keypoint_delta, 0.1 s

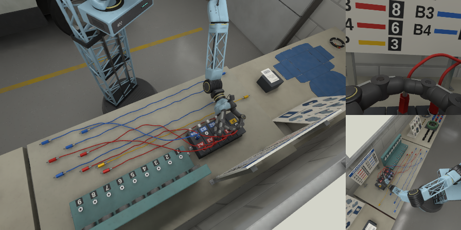R 373 767 311, 37 3 -93, -93 -3 -37, 0, tips 0 -9 159, 30 113 167, 0 9 158, -30 111 167. Base. Camera 907, 6 89 44, 100 -6 0

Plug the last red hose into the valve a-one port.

R501504500499501500500501500t500510493i500504496m500487493r500500500 B500500500
